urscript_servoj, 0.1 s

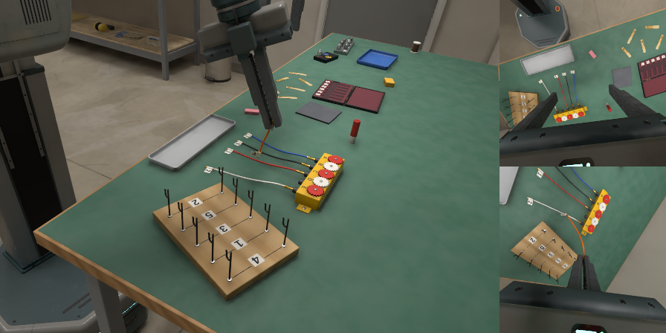R joints 103 6 -99 76 -93 71 -46, 734 93 1066, 35 14 -93, 81 45 38, 4. L joints 110 60 -94 105 104 -100 47, 555 377 1122, 0 0 -100, 0 100 0, 128. Torso joints 717. Camera 1014 -377 1344, -46 68 -57, 80 60 7
servoj([1.7975, 0.0974, -1.7235, 1.3345, -1.6261, 1.2441, -0.7970]) # right
rq_move(247) # right
servoj([1.9250, 1.0409, -1.6363, 1.8362, 1.8071, -1.7531, 0.8124]) # left
rq_move(0) # left
set_torso([0.717])

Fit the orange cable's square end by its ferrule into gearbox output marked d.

servoj([1.7825, 0.0991, -1.7041, 1.3887, -1.6217, 1.2041, -0.9806]) # right
rq_move(255) # right
